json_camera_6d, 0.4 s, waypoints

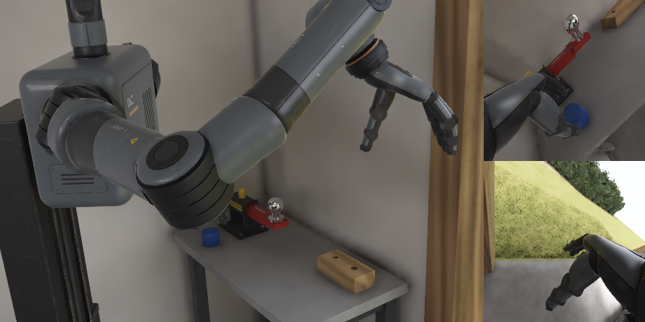R 253 -29 937, 7 94 33, 99 -4 -10, 96, tips 17 -13 122, 29 106 123, 6 107 125, -18 107 121. L -98 183 1844, 7 94 34, -93 18 -30, 67, tips 17 -5 124, 27 -88 125, 6 -88 125, -13 -40 67. Base. Camera 1713, -7 -94 -33
{"right": {"position": [0.253, -0.029, 0.937], "rotation": [0.085, -0.337, 0.938, 0.994, -0.036, -0.103], "gripper": 0.096, "thumb": [0.017, -0.013, 0.122], "index": [0.029, 0.106, 0.123], "middle": [0.006, 0.107, 0.125], "ring": [-0.018, 0.107, 0.121]}, "left": {"position": [-0.098, 0.183, 1.844], "rotation": [0.348, 0.294, -0.890, -0.934, 0.184, -0.305], "gripper": 0.067, "thumb": [0.017, -0.005, 0.124], "index": [0.027, -0.088, 0.125], "middle": [0.006, -0.088, 0.125], "ring": [-0.013, -0.040, 0.067]}, "base": [0.000, 0.000, 0.000]}

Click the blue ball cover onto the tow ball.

{"right": {"position": [0.253, -0.029, 0.937], "rotation": [0.085, -0.337, 0.938, 0.994, -0.036, -0.103], "gripper": 0.096, "thumb": [0.017, -0.013, 0.122], "index": [0.029, 0.106, 0.124], "middle": [0.006, 0.107, 0.125], "ring": [-0.018, 0.107, 0.121]}, "left": {"position": [-0.095, 0.227, 1.860], "rotation": [0.348, 0.295, -0.890, -0.934, 0.184, -0.305], "gripper": 0.068, "thumb": [0.017, -0.004, 0.124], "index": [0.027, -0.088, 0.125], "middle": [0.006, -0.089, 0.125], "ring": [-0.013, -0.040, 0.067]}, "base": [0.000, 0.000, 0.000]}
